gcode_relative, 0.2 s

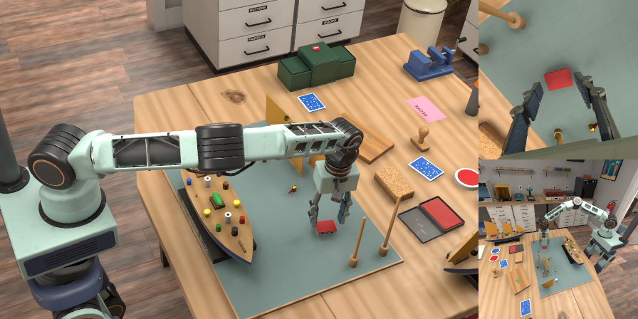R 620 -190 65, 0 1 -100, -95 30 0, 62. Base. Camera -90 -999 1254, 35 64 -69, 89 -46 3

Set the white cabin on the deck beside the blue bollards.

G91 G1 X0.1 Y-0.1 Z-8.2
